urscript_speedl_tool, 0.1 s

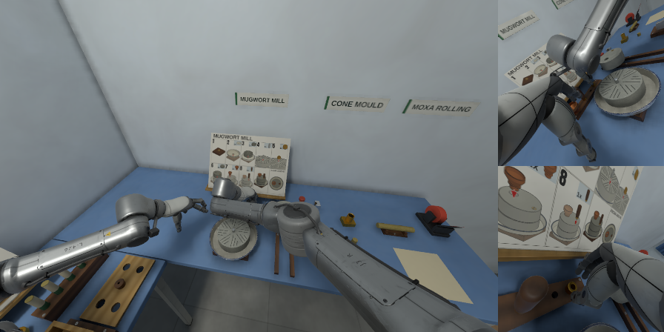R -8 654 569, 8 100 5, 81 -9 58, 35, tips 14 25 134, 26 76 136, 7 76 135, -11 44 71. L -227 571 417, 16 98 15, -68 22 -70, 104, tips 9 10 133, 25 -110 136, 7 -113 135, -11 -44 71. Base. Camera 716, 0 59 81, 100 0 0

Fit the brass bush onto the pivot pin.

speedl(in_tool([0.003, -0.015, 0.061, 0.00, 0.00, 0.00]), a=5) # right
rq_move(169) # right
set_thumb([0.000, 0.000, 0.000]) # right
set_index([0.000, 0.000, 0.000]) # right
set_middle([0.000, 0.000, 0.000]) # right
set_ring([0.000, 0.000, 0.000]) # right
speedl(in_tool([0.000, 0.000, 0.000, 0.00, 0.00, 0.00]), a=5) # left
rq_move(1) # left
set_thumb([0.000, 0.000, 0.000]) # left
set_index([0.000, 0.000, 0.000]) # left
set_middle([0.000, 0.000, 0.000]) # left
set_ring([0.000, 0.000, 0.000]) # left
set_base([0.000, 0.000, 0.00])
